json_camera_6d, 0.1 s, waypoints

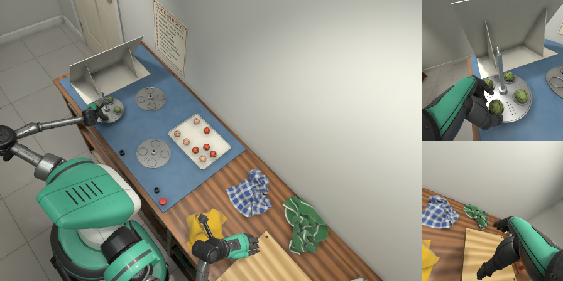R 96 375 1024, 10 45 89, 95 -29 4, 96, tips 15 -12 123, 21 106 124, 4 106 125, -13 107 122, -28 104 102. L -566 -138 1490, 21 23 95, 66 69 -31, 30, tips 15 -16 124, 15 -78 125, 7 -43 74, -10 -40 66, -21 -39 59. Base. Camera 1354, 13 -51 -85
{"right": {"position": [0.096, 0.375, 1.024], "rotation": [-0.281, -0.841, 0.463, 0.954, -0.295, 0.045], "gripper": 0.096, "thumb": [0.015, -0.012, 0.123], "index": [0.021, 0.106, 0.124], "middle": [0.004, 0.106, 0.125], "ring": [-0.013, 0.107, 0.122], "little": [-0.028, 0.104, 0.102]}, "left": {"position": [-0.566, -0.138, 1.490], "rotation": [0.723, -0.691, 0.012, 0.659, 0.685, -0.310], "gripper": 0.030, "thumb": [0.015, -0.016, 0.124], "index": [0.015, -0.078, 0.125], "middle": [0.007, -0.043, 0.074], "ring": [-0.010, -0.040, 0.066], "little": [-0.021, -0.039, 0.059]}, "base": [0.000, 0.000, 0.000]}

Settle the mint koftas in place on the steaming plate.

{"right": {"position": [0.096, 0.374, 1.025], "rotation": [-0.288, -0.840, 0.460, 0.953, -0.301, 0.047], "gripper": 0.096, "thumb": [0.015, -0.012, 0.123], "index": [0.021, 0.106, 0.124], "middle": [0.004, 0.106, 0.125], "ring": [-0.013, 0.107, 0.122], "little": [-0.028, 0.104, 0.102]}, "left": {"position": [-0.569, -0.131, 1.508], "rotation": [0.724, -0.690, 0.012, 0.658, 0.686, -0.310], "gripper": 0.026, "thumb": [0.015, -0.019, 0.124], "index": [0.015, -0.075, 0.125], "middle": [0.007, -0.043, 0.073], "ring": [-0.011, -0.040, 0.066], "little": [-0.021, -0.039, 0.059]}, "base": [0.000, 0.000, 0.000]}
